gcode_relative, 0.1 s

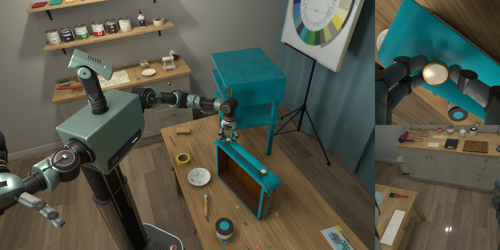R 365 -516 861, 77 -39 -50, -47 -88 -4, 126, tips 0 -75 146, 12 74 147, -12 74 147. L 430 468 334, 0 -1 -100, 100 1 0, 23, tips 0 21 145, 12 -19 146, -12 -19 146. Camera 809 -561 1324, -41 67 -62, 88 47 -9

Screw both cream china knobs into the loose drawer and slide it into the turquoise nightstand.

T2 G91 G1 X-0.3 Y-0.2 Z0.0 A0.0 B0.0 C2.5 S24.8
T2 M100 (thumb) 0.0 2.2 0.0
T2 M100 (index) 0.0 -1.6 0.1
T2 M100 (middle) 0.0 -2.1 0.1
